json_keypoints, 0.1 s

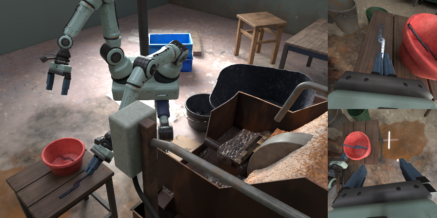R 227 -404 292, 44 -23 -86, -56 -82 -7, 94. L 517 -238 53, 57 -58 -58, -71 -70 0, 6. Camera 1415 55 1007, -82 3 -58, 4 100 0
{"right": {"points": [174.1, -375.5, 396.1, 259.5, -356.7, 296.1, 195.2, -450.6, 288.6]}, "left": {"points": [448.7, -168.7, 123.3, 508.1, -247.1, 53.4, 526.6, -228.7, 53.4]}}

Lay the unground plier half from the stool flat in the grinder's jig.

{"right": {"points": [174.3, -375.6, 396.3, 259.7, -356.8, 296.2, 195.4, -450.6, 288.7]}, "left": {"points": [446.1, -161.5, 122.0, 507.4, -237.4, 51.4, 521.6, -223.3, 51.4]}}
